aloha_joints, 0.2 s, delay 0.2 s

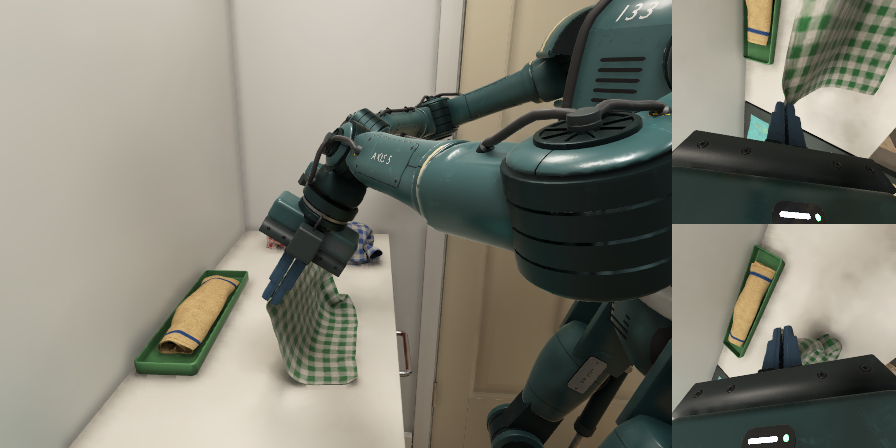R joints 64 32 -77 101 38 -80 114, 545 -116 934, 53 -2 -85, -61 -70 -37, 2. L joints 70 40 -84 105 45 -75 -21, 537 151 938, 51 1 -86, -86 0 -51, 2. Torso joints 448. Base. Camera 397 663 1208, 11 -94 -32, -99 -12 0
[1.219, 0.695, -1.466, 1.831, 0.781, -1.313, -0.363, 0.02, 1.109, 0.567, -1.345, 1.771, 0.665, -1.404, 1.992, 0.02, 0.448, 0.000, 0.000, 0.000]

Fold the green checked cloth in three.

[1.177, 0.620, -1.483, 1.632, 0.734, -1.189, -0.426, 0.00, 1.080, 0.495, -1.351, 1.556, 0.641, -1.274, 1.912, 0.00, 0.448, 0.000, 0.000, 0.000]
